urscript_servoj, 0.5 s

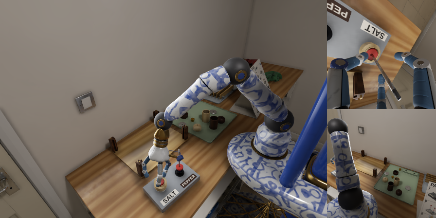R joints -48 37 2 93 30 40 -55, 351 482 121, -13 39 -91, 14 92 37, 69, tips 0 -43 147, 37 21 147, -37 21 147. Torso joints 574. Base. Camera -47 794 812, 59 -58 -56, -72 -69 -6
servoj([-0.8452, 0.6433, 0.0367, 1.6315, 0.5302, 0.7057, -0.9682])
rq_move(131)
set_thumb([0.000, -0.043, 0.147])
set_index([0.037, 0.021, 0.147])
set_middle([-0.037, 0.021, 0.147])
set_torso([0.574])
set_base([0.000, 0.000, 0.0000])

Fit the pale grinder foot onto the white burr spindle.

servoj([-0.7146, 0.6667, 0.1755, 1.6160, 0.5132, 0.7175, -1.3330])
rq_move(130)
set_index([0.036, 0.021, 0.147])
